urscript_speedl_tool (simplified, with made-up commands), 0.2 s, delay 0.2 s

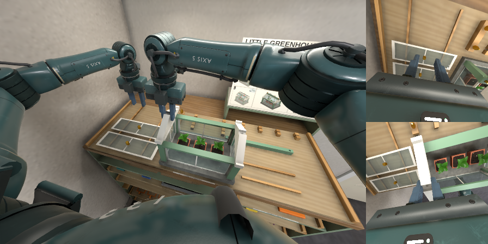R -51 294 333, 0 100 0, 96 1 -28, 21. L -202 344 481, 0 100 0, 96 0 -27, 38. Base. Camera 491, 0 70 72, 100 0 0

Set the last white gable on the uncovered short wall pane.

right: speedl(in_tool([0.000, 0.004, 0.026, 0.01, 0.04, 0.00]), a=5)
right: rq_move(254)
left: speedl(in_tool([0.000, 0.000, 0.000, 0.00, 0.00, 0.00]), a=5)
left: rq_move(168)
set_base([0.000, 0.000, 0.00])
